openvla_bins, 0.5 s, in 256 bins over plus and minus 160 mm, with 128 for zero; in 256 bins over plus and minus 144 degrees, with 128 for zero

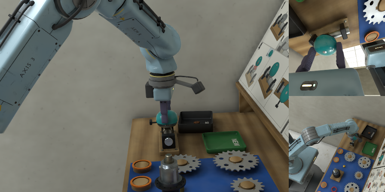R 53 56 1010, 8 95 30, -17 31 -94, 56. Camera 440, -8 -95 -29

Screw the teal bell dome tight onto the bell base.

112 125 142 132 175 143 166
